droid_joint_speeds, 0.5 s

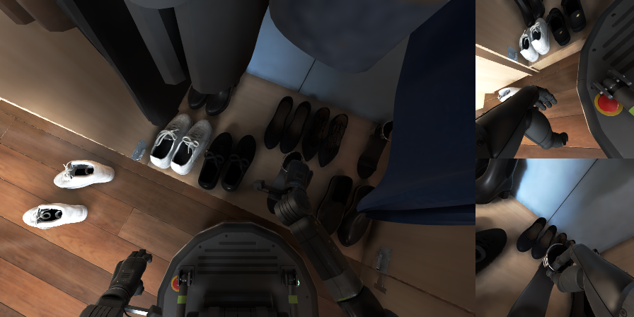R joints 10 13 -28 104 -40 -60 70, 428 -180 157, 9 -5 -99, 90 -43 11, 0, tips 15 49 121, 24 48 124, 6 48 123, -10 43 56, -22 41 51. L joints -40 12 4 122 -1 -34 8, 113 287 170, -33 12 -94, -94 1 33, 63, tips 15 -8 124, 21 -86 125, 4 -86 125, -13 -86 122, -27 -88 110. Torso joints 7. Base. Head 0 46. Camera 312 0 869, 23 0 -97, 0 -100 0

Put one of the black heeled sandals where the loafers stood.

[0.16, -0.01, -0.10, -0.53, -0.16, 0.21, 0.43, 0.99, 0.000, 0.000, 0.000, 0.000, 0.000, 0.000, 0.000, 0.000, 0.000, 0.000, 0.000, 0.000, 0.000, 0.000, 0.000, 0.00, 0.00, 0.00, 0.00, 0.00, 0.00, 0.00, 0.34, 0.000, 0.000, 0.000, 0.000, 0.000, 0.000, 0.000, 0.000, 0.000, 0.000, 0.000, 0.000, 0.000, 0.000, 0.000, 0.001, 0.000, 0.000, 0.000, 0.00, 0.00]
